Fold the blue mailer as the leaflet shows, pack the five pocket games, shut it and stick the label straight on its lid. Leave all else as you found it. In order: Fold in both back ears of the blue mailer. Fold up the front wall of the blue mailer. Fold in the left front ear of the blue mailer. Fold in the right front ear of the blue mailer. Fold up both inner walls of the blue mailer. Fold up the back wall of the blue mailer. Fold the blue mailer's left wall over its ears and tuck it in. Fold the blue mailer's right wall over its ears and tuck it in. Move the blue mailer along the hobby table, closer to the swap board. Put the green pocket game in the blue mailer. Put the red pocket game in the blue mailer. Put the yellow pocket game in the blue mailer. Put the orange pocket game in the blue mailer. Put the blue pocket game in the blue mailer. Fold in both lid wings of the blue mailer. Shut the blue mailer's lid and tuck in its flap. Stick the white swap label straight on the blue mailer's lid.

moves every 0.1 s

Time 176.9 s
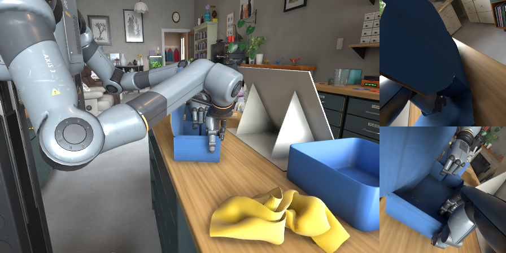C516 R519562419494600501510500600040t514506623i525561625m506564625r482606620e453532342 L507564466501600491479509597000t516456606i525442609m506455563r486457556e420523515

R500505498500500499500t500501500r500500498
Rt500500501m500498499r500497501
Ri500500501m500498499r500496503
Rm500497499r501493504
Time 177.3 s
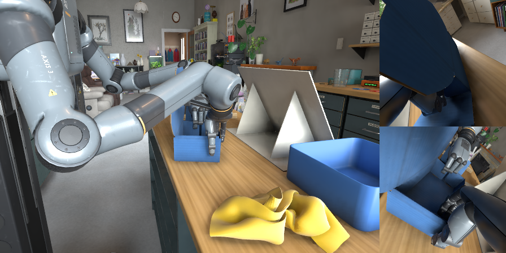C516 R518563418495600501510499600039t514506623i525562624m506562625r482605620e453532341 L507564466501600491479509597000t516456606i525442609m506455563r486457556e420523515

R501501499t503506500i500499500m500499500r501492501
R500504495t503505500i500495500m500501500r500495500
R500506492t503505500m500501500r500497499
R500507492t501506500i500498500r500496500
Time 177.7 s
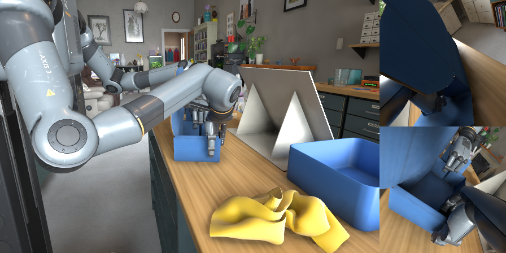C516 R518564417495600501509499600033t516511624i525559625m506562624r483599621e452532340 L507564467501600491479509597000t516456606i525442609m506455563r486457556e420523515

R500506492t500506500i500501500r500495500
R500505493t500506500r500495500
R500504494t500506500r500495500
Rt500506500r500495500
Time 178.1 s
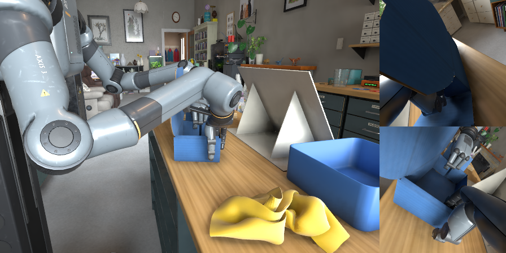C516 R518566414495600501509499600028t517517624i525561625m506562624r483594621e450532339 L507564467501600491479509597000t516456606i525442609m506455563r486457556e420523515

Rt500505500r500495500
Rt500505500r500495500
Rt500505500r500495500
Rt500505500r500495500
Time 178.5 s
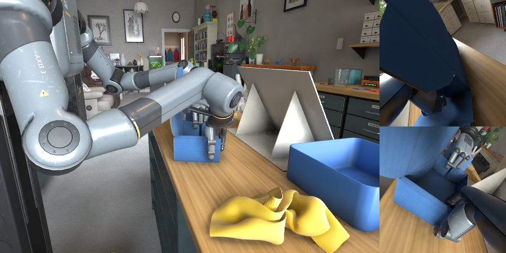C516 R518567414495600501510499600021t517524624i525561625m506562624r484587621e450532339 L507564466501600491479509597000t516456606i525442609m506455563r486457556e420523515

Rt500505500r500495500
Rt500504500r500495500
Rt500502499i500496499r501493500
Rt502518494i499487495m500495498r501489500
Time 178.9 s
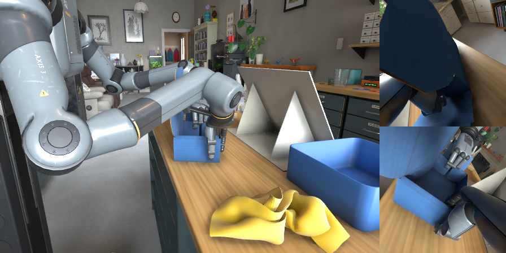C516 R518567413495600501510500600018t517527624i525561625m506562625r484582621e450532339 L507564466501600491480509597000t516456606i525442609m506455563r486457556e420523515

Rt504532487i498479491m500490496r501486500
Rt505539482i498476489m500489495r501484500
R500500501500500500500t505535483i498479490r501483500
R499500502t505533483i498478489m500491496r501485500
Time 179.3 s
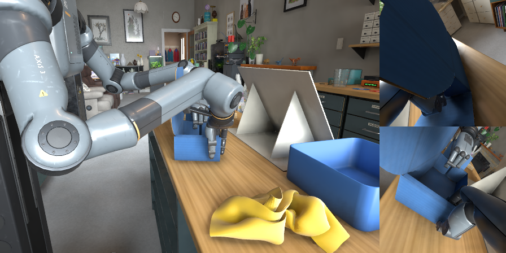C516 R519567413495600501510500599004t517535621i524555624m506557623r486567622e450532339 L507564466501600491480509598000t516456606i525442609m506455563r486457556e420523515

Rt505532484r501490500
Rt504527488i499482492m500494498
Rt503521492i499486495m500496499r500494499
Rt502514495i499491496m500498499
Rt501507498i500494498m500500499
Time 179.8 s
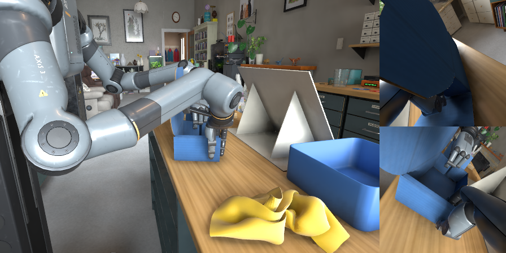C516 R518567413495600500510500599005t517535622i524555624m506556623r486563624e450532339 L507564466501600491480509597000t516456606i525442609m506455563r486457556e420523515

Rt501504499i500496499
Rt500502500i500497499m500501500r500494498
Rt500502499i500498499
Rt499501500r500495499
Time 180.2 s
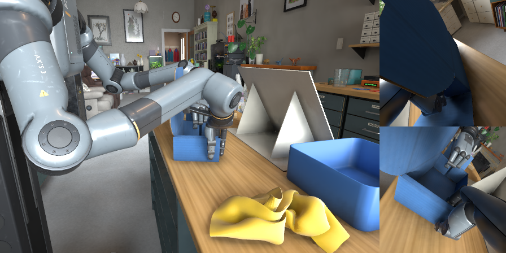C516 R518567413495600501510500600009t518531623i524556624m506557623r486560623e450532339 L507564466501600491480509597000t516456606i525442609m506455563r486457556e420523515

hold
Rt499502500i500497499r500496499
Rt500504499i500496499m500499500r500495499
Rt500509498i499492498m500498500r500498499
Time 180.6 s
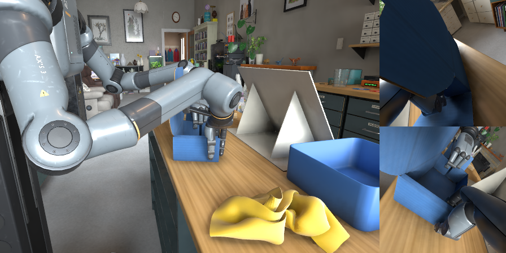C516 R518567413495600501510500600010t517530623i524555624m506557623r487558623e450532339 L507564467501600491479509597000t516456606i525442609m506455563r486457556e420523515

Rt502523492i499487495m500495499r500501500
Rt504535484i498480491m500492497
Rt504535483i498481490
Rt505535483r500497500
Rt505535482i498480489m500494497
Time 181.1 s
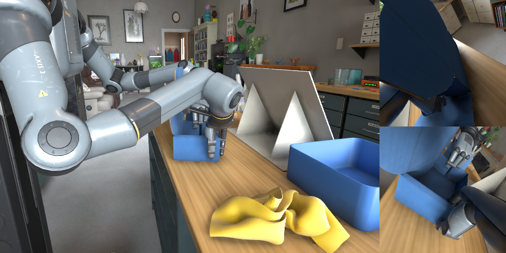C516 R518567413495600501510500600003t517534622i524553624m506554623r486560624e450532339 L507564466501600491480509597000t516456606i525442609m506455563r486457556e420523515

Rr500497499
hold
Rr500497499
Rt505530486i499484492m500495497r500497499
Rt504524490i499488494m500497498r500497499
R500500502t503516495i499492497m500499500r500497499
R500501502t502511497i500495498m500499500r500496499
R500503502t501508498i500496499m500499500
R500504502t501507498i500497499m500500499r500496499
R500505501t501506499i500496499
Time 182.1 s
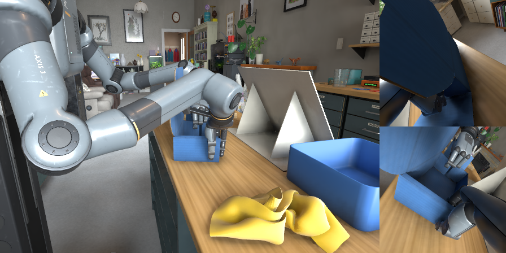C516 R518567413495600501510500600006t517532623i524554624m506555623r486558623e450532339 L507564466501600491480509597000t516456606i525442609m506455563r486457556e420523515

Rt501505499i500495498
Rt500504499
R499504501i500497499m500500501
hold
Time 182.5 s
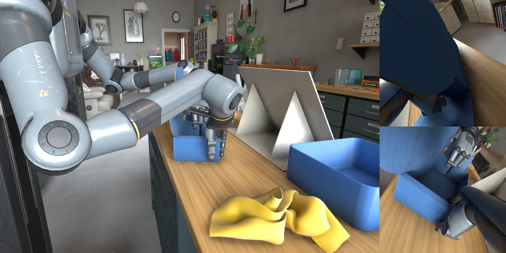C516 R518568413495600501510499600007t517531623i524553624m506555623r487556622e450533339 L507564466501600491479509597000t516456606i525442609m506455563r486457556e420523515

Rt500503499i500499499
Rt500501500i500499500m500500499r500499500
Rt501500500i500501500r500501500
Rt500499500i500501500m500502499r500502500
